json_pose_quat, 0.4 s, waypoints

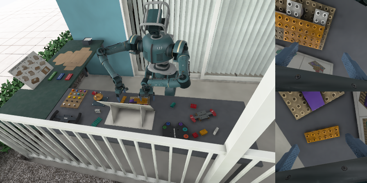R 415 -215 56, -1 0 -100, 99 14 -1, 110. L 382 41 80, -1 -1 -100, -41 91 -1, 104. Base. Camera 1177 515 1129, -57 -41 -71, -46 88 -13
{"right": {"position": [0.415, -0.215, 0.056], "rotation": [0.002, -0.655, -0.756, 0.004], "gripper": 0.110}, "left": {"position": [0.382, 0.041, 0.080], "rotation": [0.004, 0.212, -0.977, 0.005], "gripper": 0.104}, "base": [0.000, 0.000, 0.000]}

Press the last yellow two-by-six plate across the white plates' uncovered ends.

{"right": {"position": [0.416, -0.209, 0.044], "rotation": [0.001, -0.655, -0.756, 0.002]}, "left": {"position": [0.352, 0.139, 0.082], "rotation": [0.004, 0.256, -0.967, 0.003], "gripper": 0.059}}
